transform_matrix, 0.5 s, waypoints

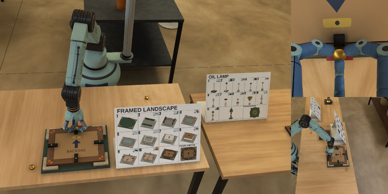R 481 -123 43, 0 0 -100, -54 -84 0, 19, tips 0 -18 131, 15 8 131, -15 9 131. Base. Camera 1537 -32 1221, -72 18 -67, 17 98 8
matrix: 0.844 -0.537 -0.002 0.481 -0.537 -0.844 0.000 -0.123 -0.002 0.001 -1.000 0.043; gripper: 0.019; thumb: 0.000 -0.018 0.131; index: 0.015 0.008 0.131; middle: -0.015 0.009 0.131
base: 0.000 0.000 0.000

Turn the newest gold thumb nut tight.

matrix: 0.059 -0.998 -0.001 0.481 -0.998 -0.059 0.003 -0.123 -0.003 0.001 -1.000 0.043; gripper: 0.005; thumb: 0.000 -0.017 0.131; index: 0.014 0.008 0.131; middle: -0.014 0.009 0.131
